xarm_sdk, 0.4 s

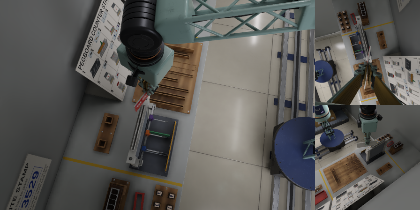R 1053 145 348, 0 0 -100, 92 -38 0, 3. Camera 958 441 1096, 7 -31 -95, -98 -22 0
arm.set_servo_cartesian([1052.6, 145.4, 347.9, -180.0, 0.2, 67.4])
arm.set_gripper_position(13)

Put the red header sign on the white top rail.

arm.set_servo_cartesian([1061.4, 230.9, 346.4, -180.2, -0.2, 83.8])
arm.set_gripper_position(0)
